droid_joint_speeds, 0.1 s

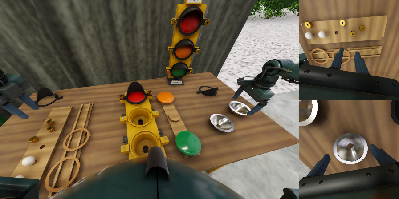R joints 108 60 -123 72 -76 76 -85, 505 -469 917, 0 0 -100, 100 5 0, 110. L joints 96 95 -79 116 97 -105 -70, 319 449 1026, 0 0 -100, 100 -3 0, 30. Torso joints 375. Base. Head 3 44. Camera 111 4 1307, 72 4 -69, 5 -100 0

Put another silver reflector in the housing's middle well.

[-0.12, -0.02, 0.00, -0.08, 0.01, -0.11, -0.06, 0.00, 0.00, 0.01, 0.00, 0.00, 0.00, 0.00, 0.00, 0.72, 0.000, 0.000, 0.000, 0.00, 0.00, 0.00]
